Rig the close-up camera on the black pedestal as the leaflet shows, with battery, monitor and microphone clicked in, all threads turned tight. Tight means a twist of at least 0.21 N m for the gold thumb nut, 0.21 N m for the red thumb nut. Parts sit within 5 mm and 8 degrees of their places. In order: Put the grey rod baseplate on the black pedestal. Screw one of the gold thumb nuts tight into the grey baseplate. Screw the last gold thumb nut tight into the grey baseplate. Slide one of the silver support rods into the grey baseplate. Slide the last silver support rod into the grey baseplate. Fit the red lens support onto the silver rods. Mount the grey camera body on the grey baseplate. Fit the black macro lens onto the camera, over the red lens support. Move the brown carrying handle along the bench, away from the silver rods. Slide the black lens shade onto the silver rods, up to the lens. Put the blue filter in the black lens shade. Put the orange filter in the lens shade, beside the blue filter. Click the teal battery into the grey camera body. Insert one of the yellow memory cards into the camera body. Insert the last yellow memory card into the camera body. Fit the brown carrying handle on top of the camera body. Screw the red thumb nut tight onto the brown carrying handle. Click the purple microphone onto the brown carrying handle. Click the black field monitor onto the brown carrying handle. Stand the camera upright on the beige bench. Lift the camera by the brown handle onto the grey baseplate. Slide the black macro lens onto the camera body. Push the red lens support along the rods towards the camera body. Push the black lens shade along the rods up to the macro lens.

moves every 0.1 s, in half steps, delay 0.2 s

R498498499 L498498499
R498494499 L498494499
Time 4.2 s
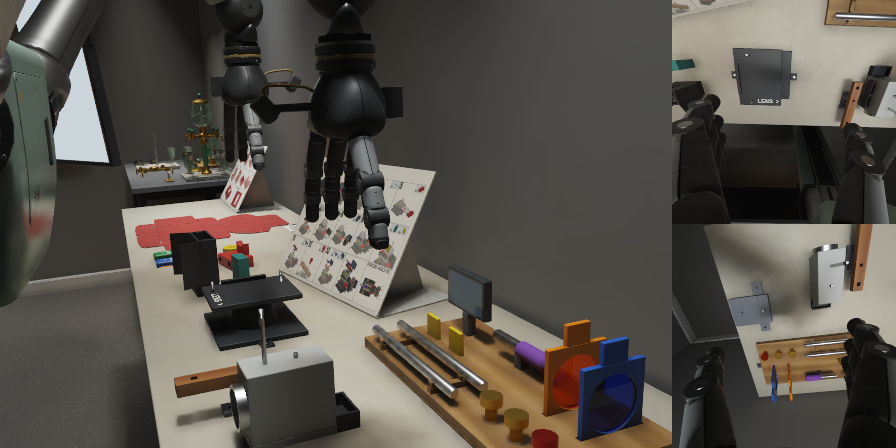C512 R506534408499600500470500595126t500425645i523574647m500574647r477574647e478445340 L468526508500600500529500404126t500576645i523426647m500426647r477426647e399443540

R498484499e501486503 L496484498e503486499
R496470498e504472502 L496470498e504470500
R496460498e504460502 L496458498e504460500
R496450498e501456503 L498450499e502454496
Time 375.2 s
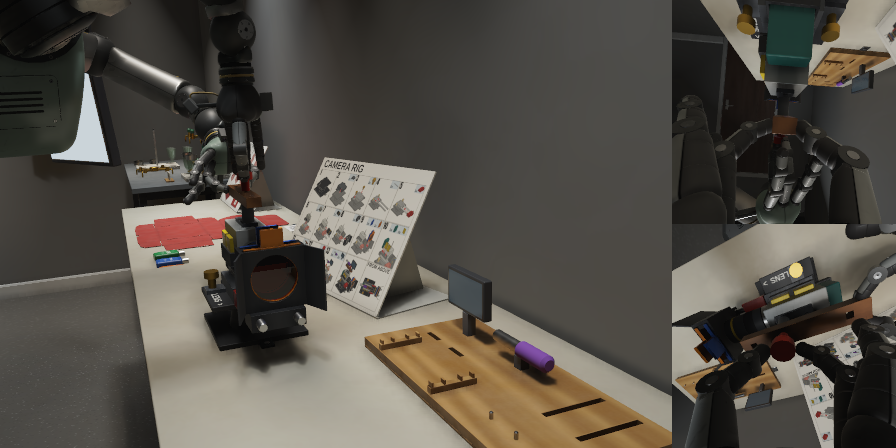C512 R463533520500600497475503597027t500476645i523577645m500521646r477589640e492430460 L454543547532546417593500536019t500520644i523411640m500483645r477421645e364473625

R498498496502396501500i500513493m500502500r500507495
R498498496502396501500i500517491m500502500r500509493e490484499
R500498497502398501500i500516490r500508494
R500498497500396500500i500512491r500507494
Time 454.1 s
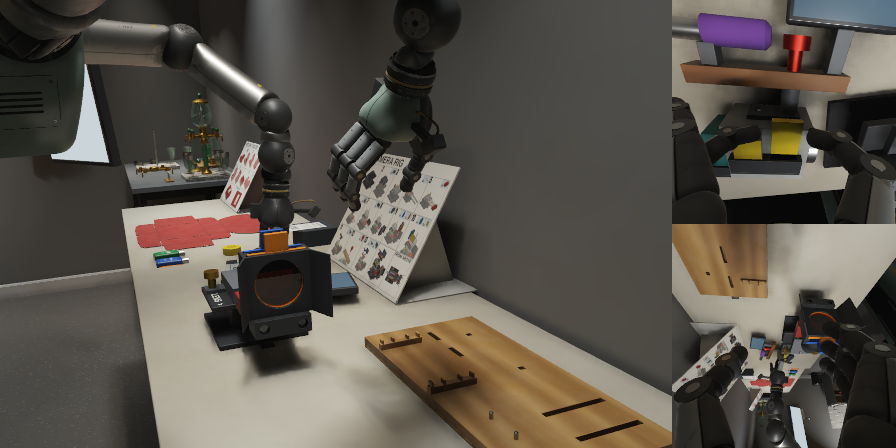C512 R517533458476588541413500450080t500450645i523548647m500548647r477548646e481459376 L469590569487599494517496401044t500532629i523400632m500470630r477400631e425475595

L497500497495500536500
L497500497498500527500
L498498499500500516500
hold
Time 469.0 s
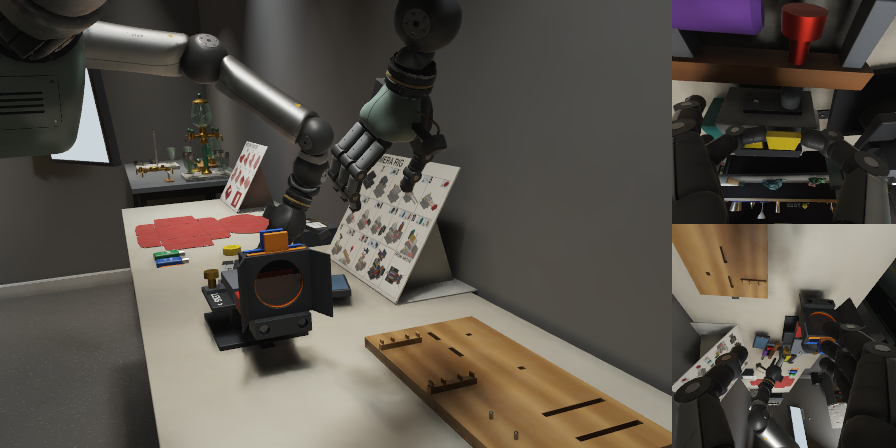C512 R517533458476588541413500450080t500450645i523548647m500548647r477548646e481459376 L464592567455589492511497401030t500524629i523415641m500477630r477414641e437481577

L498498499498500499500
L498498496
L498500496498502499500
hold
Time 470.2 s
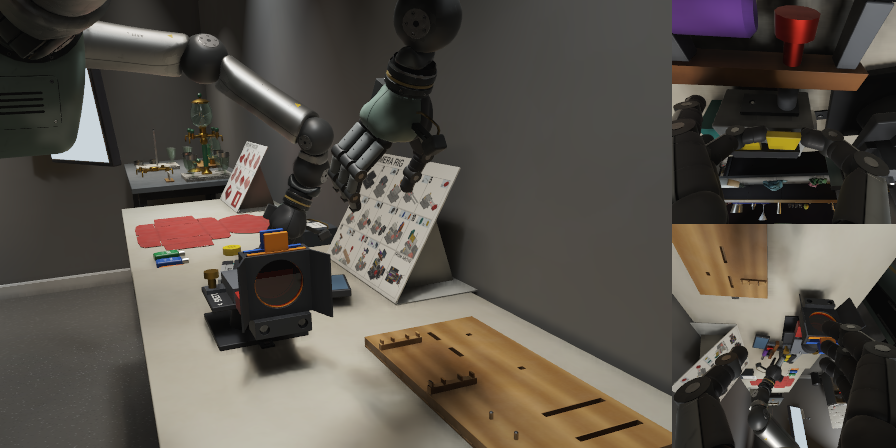C512 R517533458476588541413500450080t500450645i523548647m500548647r477548646e481459376 L464592566456589492510496401030t500524629i523415641m500477630r477414641e437481577

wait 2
L494500500
hold
L494500500
L494498500
L494498500
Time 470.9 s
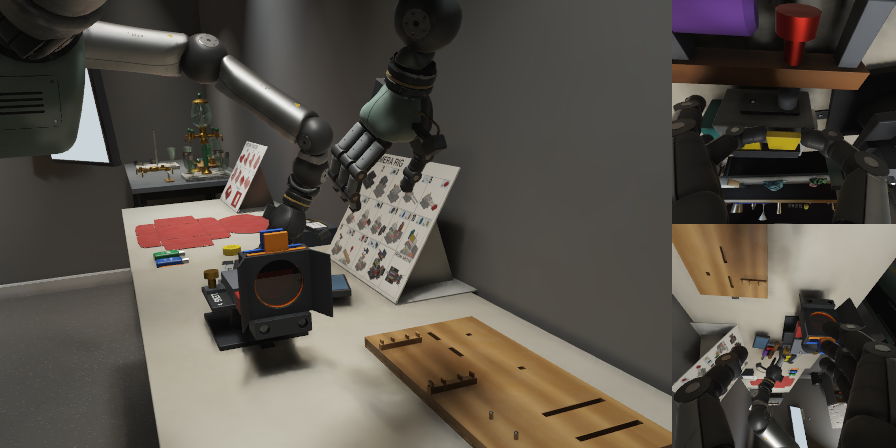C512 R517533458476588541413500450080t500450645i523548647m500548647r477548646e481459376 L464592566456589492510496401030t500524629i523415641m500477630r477414641e437481577

hold
L494500500
hold
hold
L494498500
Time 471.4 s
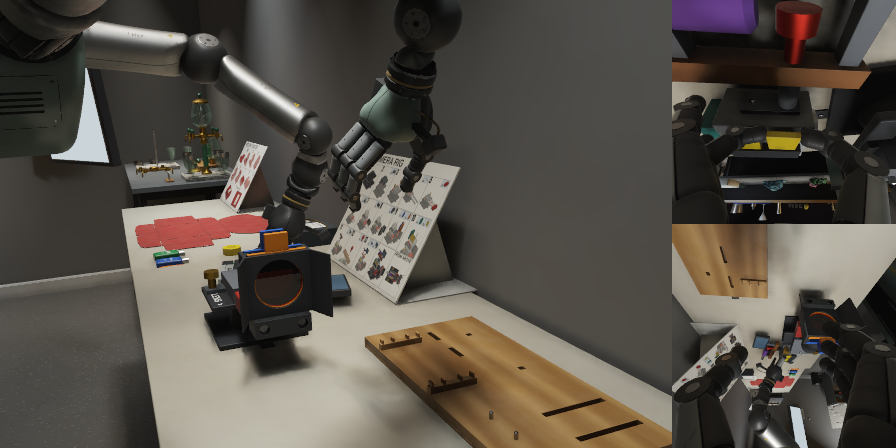C512 R517533458476588541413500450080t500450645i523548647m500548647r477548646e481459376 L464592566456589492510496401030t500524629i523415641m500477630r477414641e436481578

hold
L493496499
L492496501
hold
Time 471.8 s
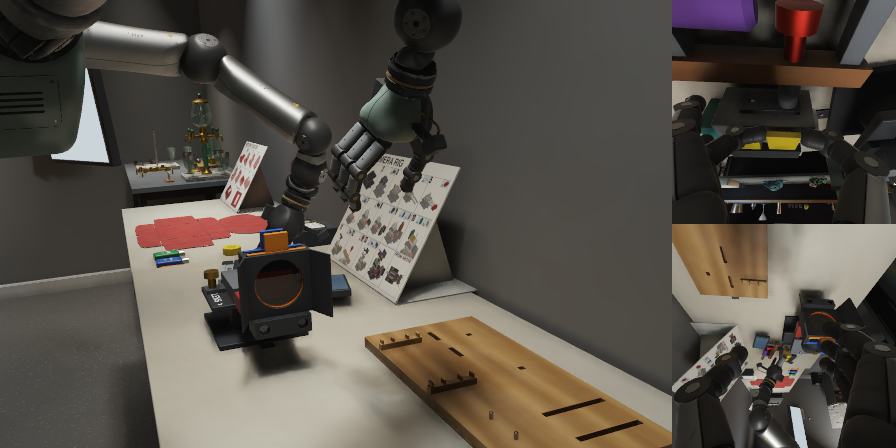C512 R517533458476588541413500450080t500450645i523548647m500548647r477548646e481459376 L463592566456589492510496401030t500524629i523415641m500477630r477414641e436481579

hold
hold
L496498499502500501500t500499499m500503499
Lt500500499m500501500
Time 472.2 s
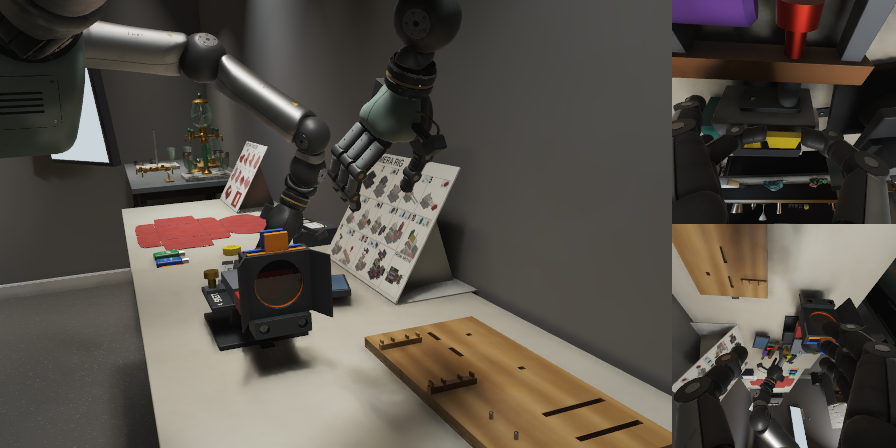C512 R517533458476588541413500450080t500450645i523548647m500548647r477548646e481459376 L463592566456589492510496401030t500524629i523415641m500477630r477414641e436481579

Lt500501500m500499500
L496500502498502499500
Lt500501500m500499500
L497498500500500500500t500502500m500499500
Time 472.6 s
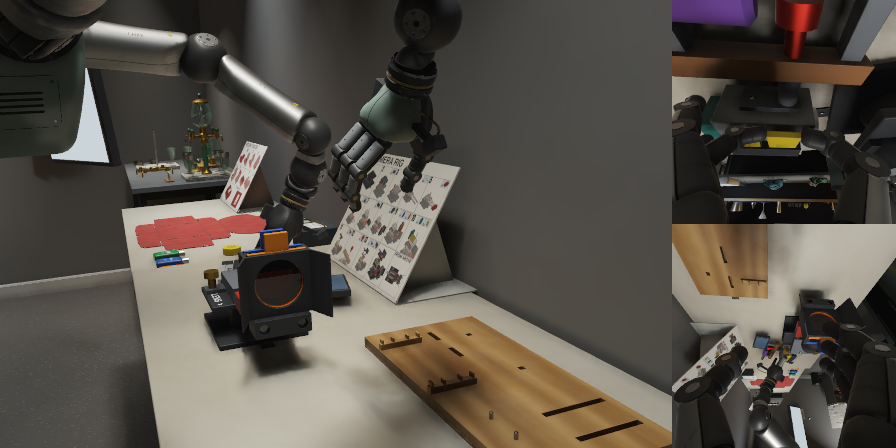C512 R517533458476588541413500450080t500450645i523548647m500548647r477548646e481459376 L463592566455589493509496401032t500526629i523415641m500476631r477414641e436481579

L502498501t500506500i500499499m500495499r500499499
L504498501t500507500i500491495m500493500r500491495
L511498502i500489493m500495500r500488492
L517498502i500488492r500489492
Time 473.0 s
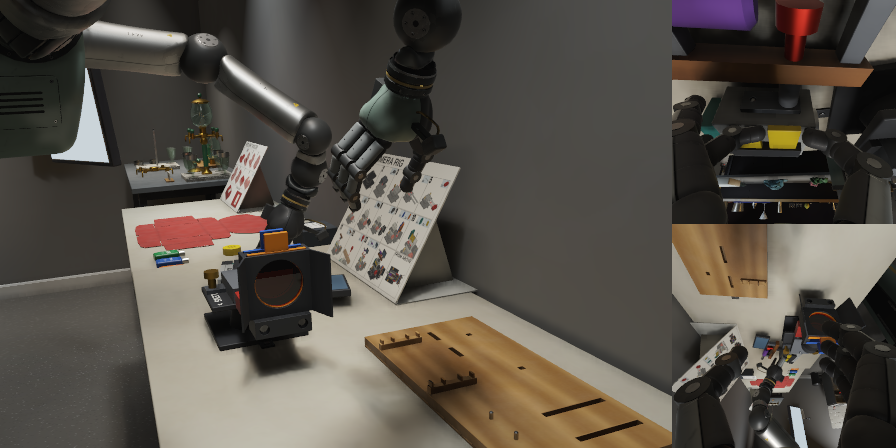C512 R517533458476588541413500450080t500450645i523548647m500548647r477548646e481459376 L464592566455589493509497401040t500529629i523412640m500472630r477412640e437481577

L513498501
L507498501i500492493r500492493
L502498501i500496497
Li500496496
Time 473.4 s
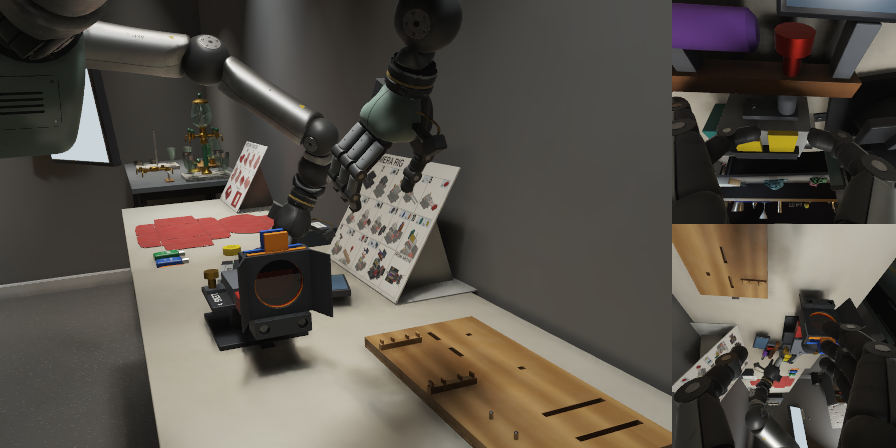C512 R517533458476588541413500450080t500450645i523548647m500548647r477548646e481459376 L467592567455589493509496401045t500533629i523401633m500469631r477404635e439482573

L497498500r500496496
Li500498498r500496497
L496498502
L495498509r500497497
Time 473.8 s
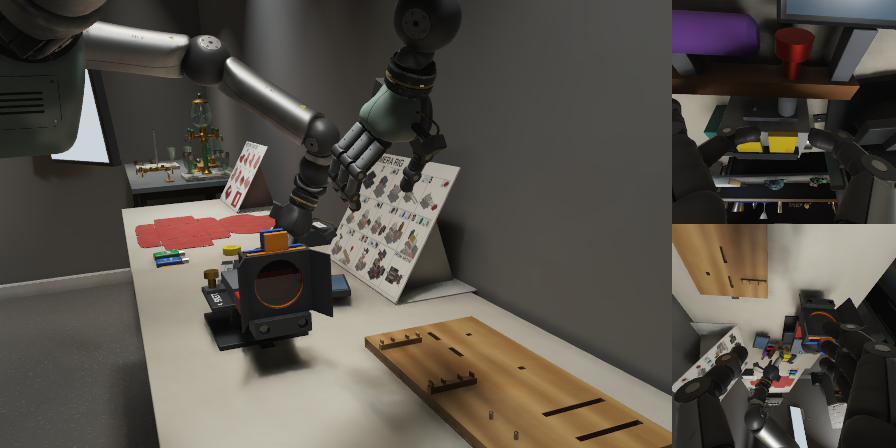C512 R517533458476588541413500450080t500450645i523548647m500548647r477548646e481459376 L467592567455589493509496400046t500533629i523398629m500469631r477400631e439482573

L494498516r500499499
L495498527
L494498534
L493498529
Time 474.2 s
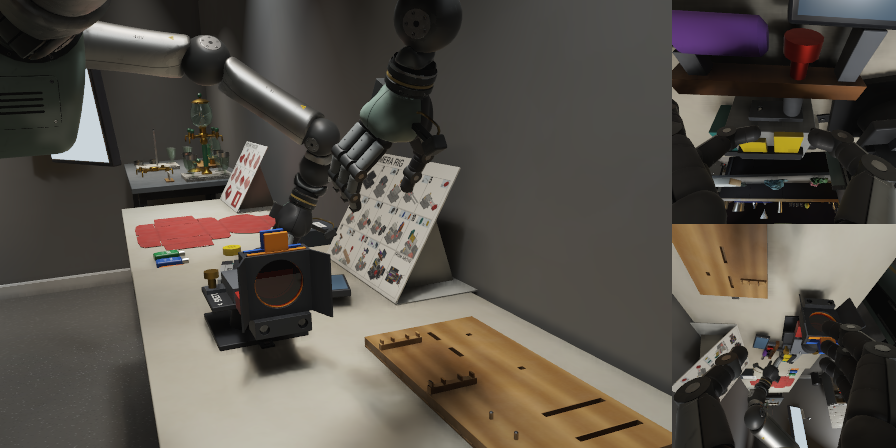C512 R517533458476588541413500450080t500450645i523548647m500548647r477548646e481459376 L467592570455589493509496400046t500533629i523397629m500469631r477397629e438482574

L494500522
L492500509
L489498501
L484498500
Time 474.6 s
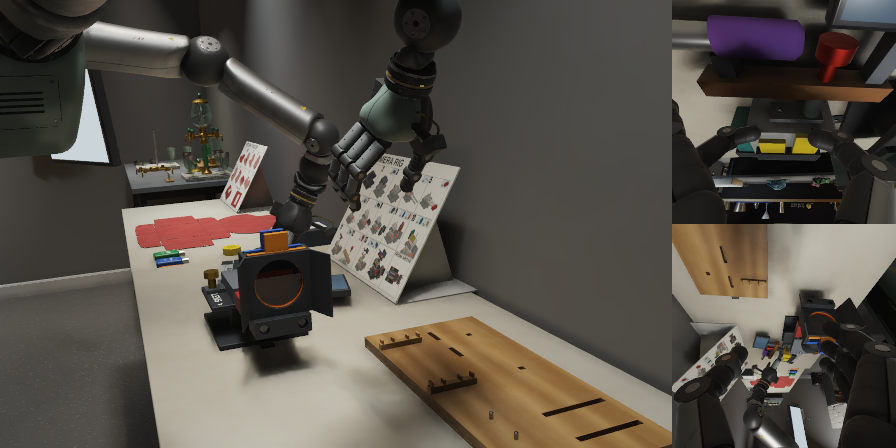C512 R517533458476588541413500450080t500450645i523548647m500548647r477548646e481459376 L467592575455589493509496400046t500533629i523397629m500469631r477397629e438483575

L479498500
L476498500
L479498500
L482498500
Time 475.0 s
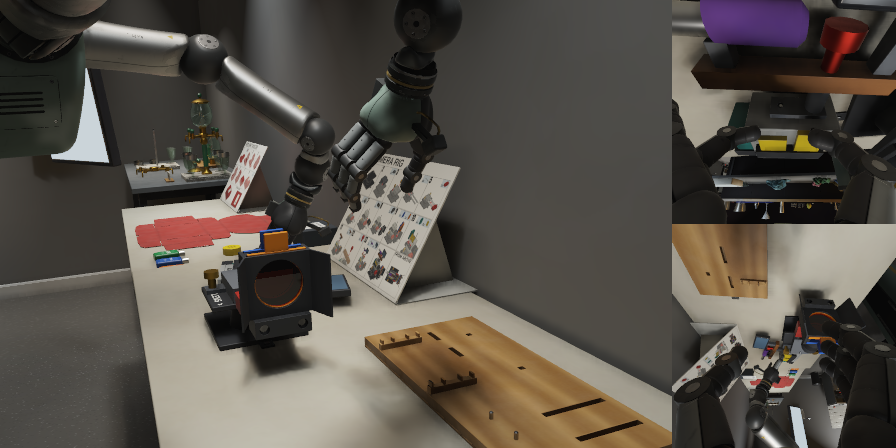C512 R517533458476588541413500450080t500450645i523548647m500548647r477548646e481459376 L463592575455589493509497400046t500533629i523397629m500469631r477397629e436481579

L487498499
L491498498
hold
hold
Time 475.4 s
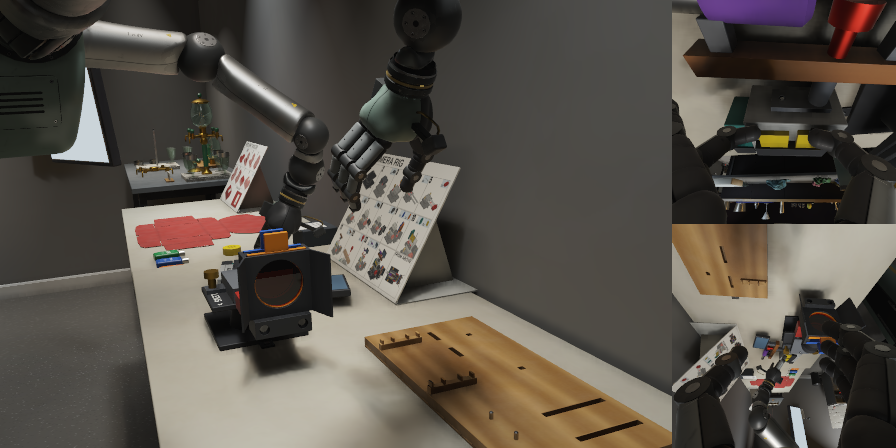C512 R517533458476588541413500450080t500450645i523548647m500548647r477548646e481459376 L461592574455589493509497401046t500533629i523397629m500469631r477397629e435480582

hold
L499496502t500504504m500495504
L499492502t500507509m500492509
L502486501t500509512m500489513
L507482501t500511513m500488513
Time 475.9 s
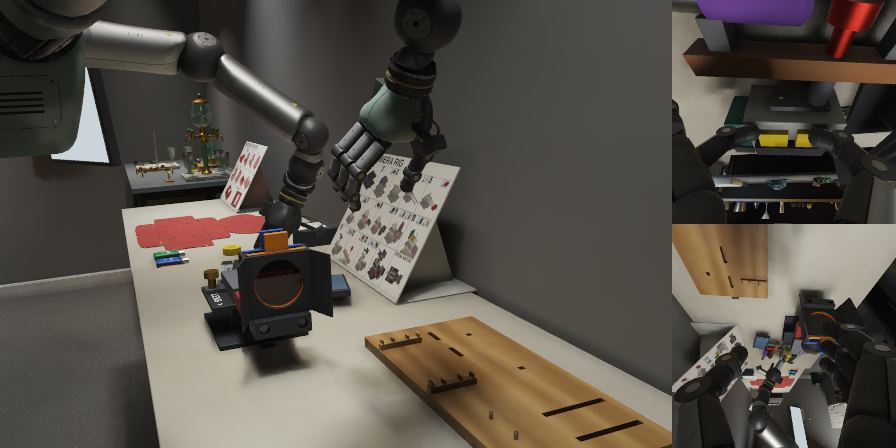C512 R517533458476588541413500450080t500450645i523548647m500548647r477548646e481459376 L461591575455589493509496401052t500536633i523397629m500466634r477397629e435480582

L520480496501500496500t500511508m500483510
L535480491501498490500t500511504m500481506
L560482480503498481500t500511501m500487501
L579486471505498473500t500510500m500494499
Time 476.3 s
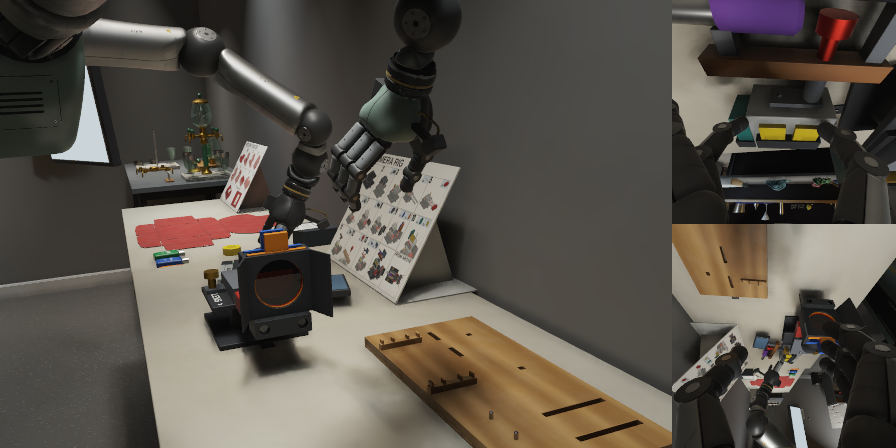C512 R517533458476588541413500450080t500450645i523548647m500548647r477548646e481459376 L467587573458591493510497401084t500549645i523397629m500447648r477397629e436477580

L598490458506498466500m500499498
L609496452506498460500
L603500455506498463500
L585502463504498469500
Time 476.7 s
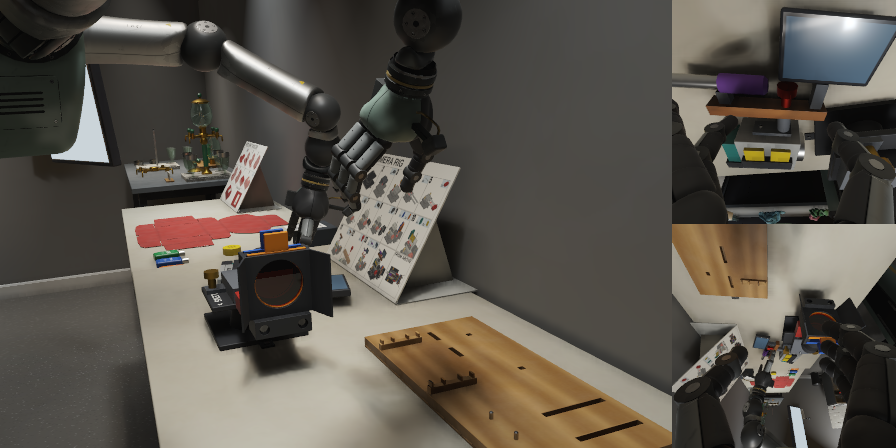C512 R517533458476588541413500450080t500450645i523548647m500548647r477548646e481459376 L488585565481598497511499401099t500558645i523397629m500442647r477397629e438475576

L561504473503498476500
L536506486503500484500
L515506495501500493500
L500506500
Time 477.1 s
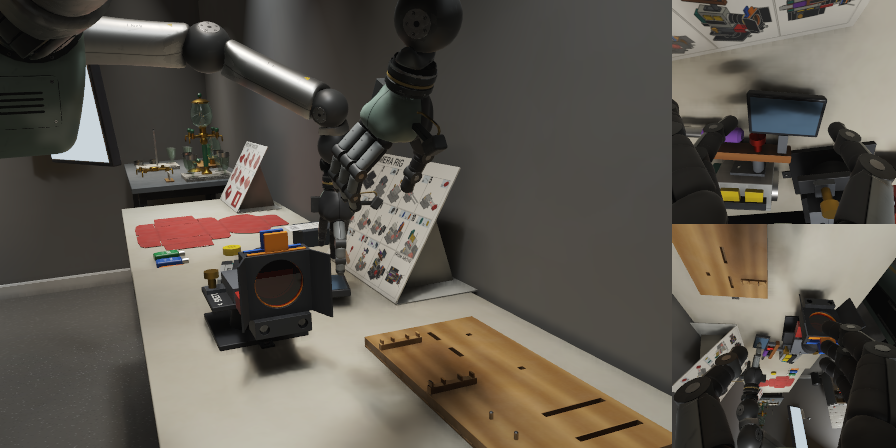C512 R517533458476588541413500450080t500450645i523548647m500548647r477548646e481459376 L504587559499600500512500401099t500559645i523397629m500442647r477397629e440477571

L494504500
L494502500
hold
hold
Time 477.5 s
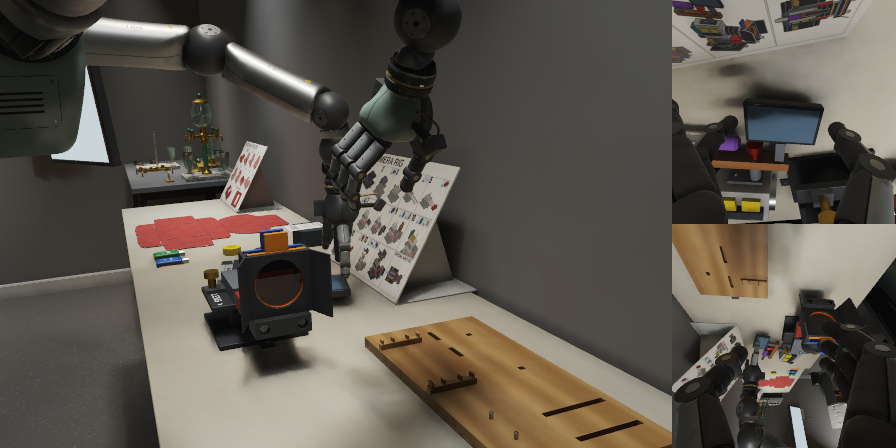C512 R517533458476588541413500450080t500450645i523548647m500548647r477548646e481459376 L504588559499600499512499401100t500559645i523397629m500442647r477397629e440478571

hold
Lt500502500
Lt500506501m500496501
Lt500511501m500490501
Lt500512500m500487500
Lt500511499m500489499
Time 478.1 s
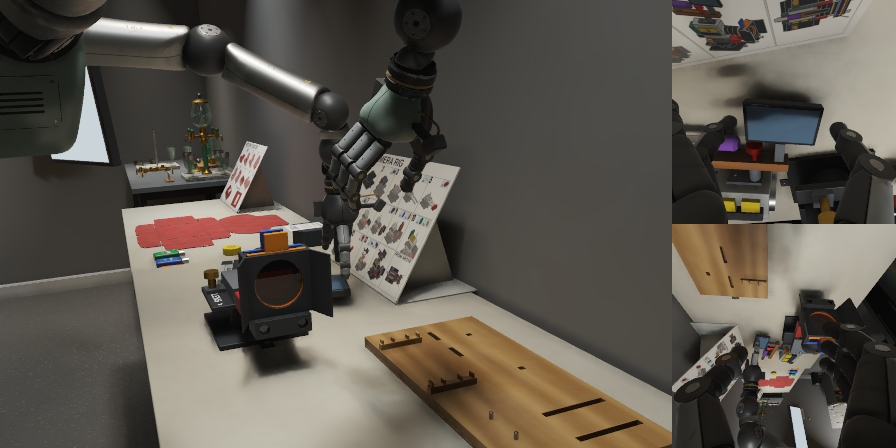C512 R517533458476588541413500450080t500450645i523548647m500548647r477548646e481459376 L504588559499600499512499401110t500564646i523397629m500437647r477397629e440478571

hold
hold
hold
Lt500501500
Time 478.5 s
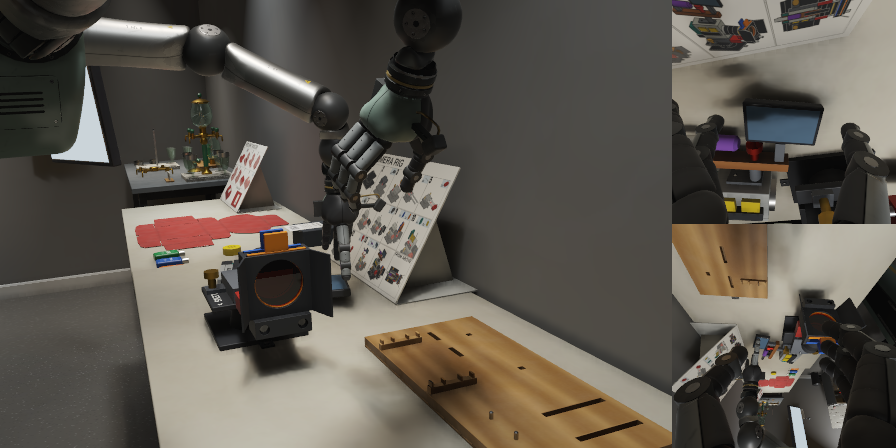C512 R517533458476588541413500450080t500450645i523548647m500548647r477548646e481459376 L504588559499600499512499401126t500575645i523397629m500426646r477397629e440478571

L497500500t500496500m500504500
L496504502t500494502i500501501m500509503r500501501
L496510502t500478506i500505504m500534506r500505504
L495518503t500499500i500500501m500501500r500501500
L493526502498500499500t500492502i500501501m500512502r500501501
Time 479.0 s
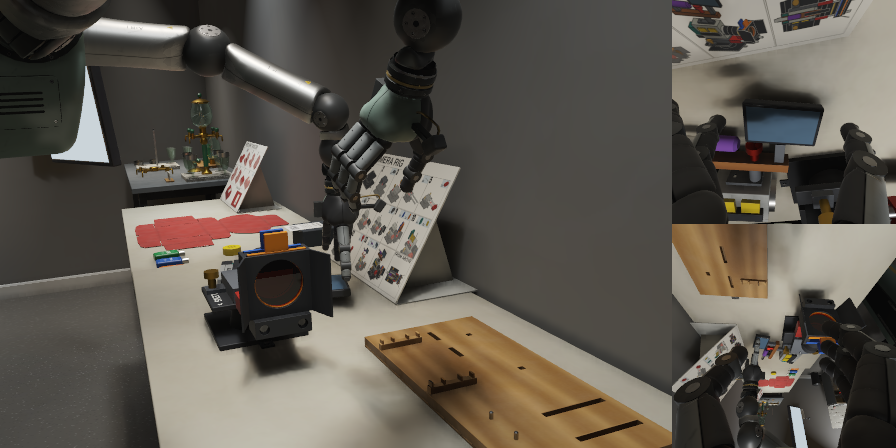C512 R517533458476588541413500450080t500450645i523548647m500548647r477548646e481459376 L504589559499600499512499401121t500571646i523398629m500432648r477398629e440479571

L496530502t500479501i500504503m500531498r500504503
L496528502t500504498i500498499m500494498r500498499
L496520499t500510496m500481495
L494512500m500468493
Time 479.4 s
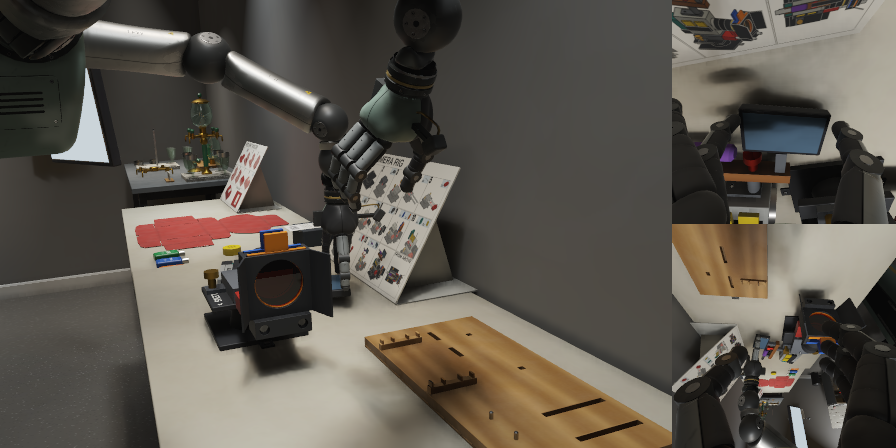C512 R517533458476588541413500450080t500450645i523548647m500548647r477548646e481459376 L504595560500600499512499401084t500556649i523401632m500455651r477401632e440483569

Lt500510496m500483495r500499499
L497500500t500506498m500496499
Lt500504498
Lm500502501r500498498
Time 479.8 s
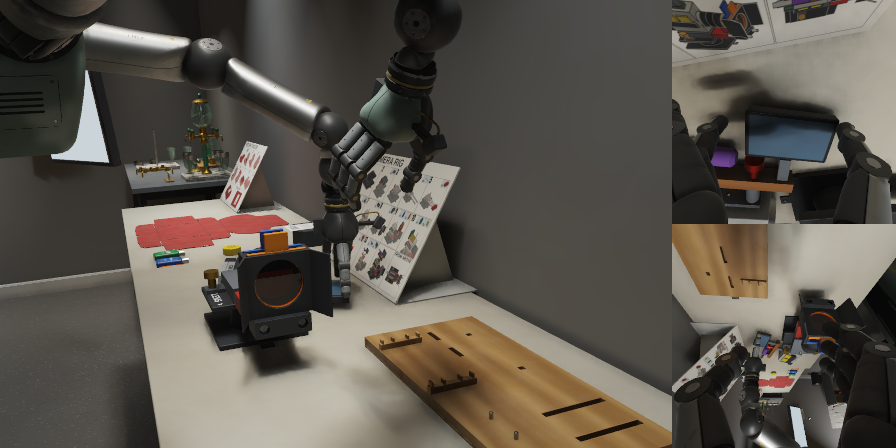C512 R517533458476588541413500450080t500450645i523548647m500548647r477548646e481459376 L504597559500600499512499401124t500571645i523398629m500429646r477398630e440484569

Lt500501499
Lt500497500m500502500r500498498
Lt500497501m500506500
Lt500497502m500509500
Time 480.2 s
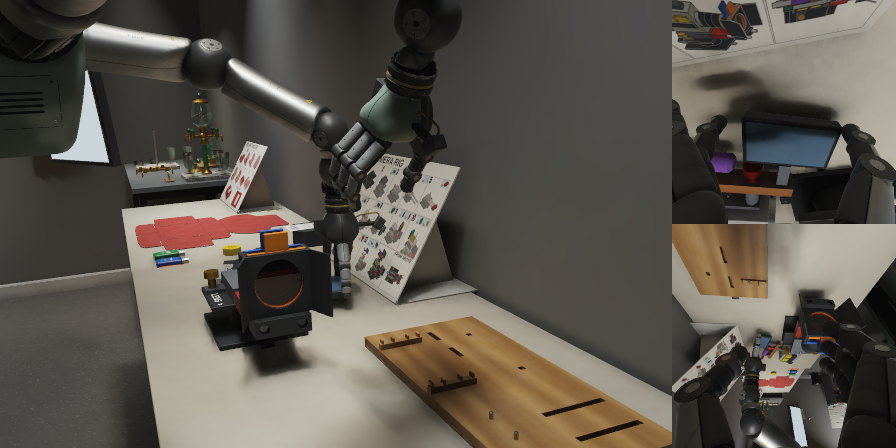C512 R517533458476588541413500450080t500450645i523548647m500548647r477548646e481459376 L504597559500600499512499401125t500573643i523398629m500431646r477399631e440485569

Lm500510500
Lt500495502m500502501r500498498
Lt500489503i500503502m500508502r500500499
Lt500482504i500506505m500518503r500503502
